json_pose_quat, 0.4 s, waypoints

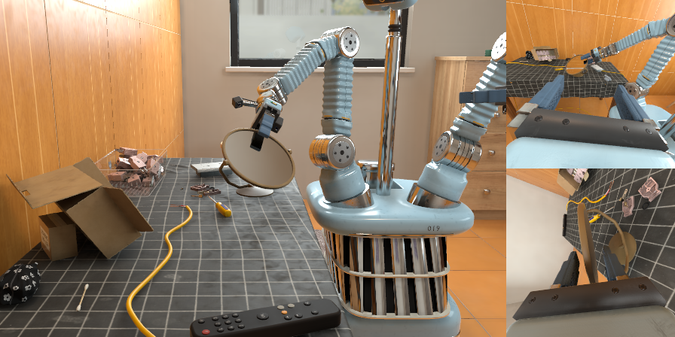R 379 -444 124, 87 -18 -45, -49 -40 -78, 46. L 393 76 234, -11 -99 -7, -99 12 -9, 94. Camera 1548 -466 326, -97 1 -23, 0 100 0
{"right": {"position": [0.379, -0.444, 0.124], "rotation": [0.217, -0.689, 0.502, -0.476], "gripper": 0.046}, "left": {"position": [0.393, 0.076, 0.234], "rotation": [0.486, 0.462, -0.567, 0.479], "gripper": 0.094}}

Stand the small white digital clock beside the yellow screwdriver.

{"right": {"position": [0.303, -0.426, 0.144], "rotation": [0.198, -0.781, 0.381, -0.454]}, "left": {"position": [0.393, 0.076, 0.235]}}
